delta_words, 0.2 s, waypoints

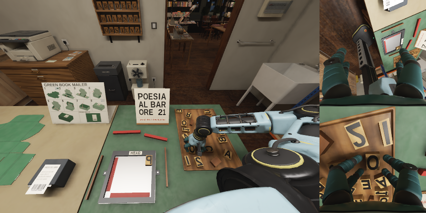R 193 604 275, 0 100 0, -99 0 15, 44, tips 19 -30 131, 19 30 131, -19 30 131, -19 -30 131. L -474 305 -88, 35 92 16, 28 -27 92, 112, tips 19 66 131, 19 -66 131, -19 -66 131, -19 66 131. Base. Camera 654, 0 70 72, 100 0 0

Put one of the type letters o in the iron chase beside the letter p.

R down 15 tipaway 0 close 9t500505500i500495500m500496500r500505500 L right 0
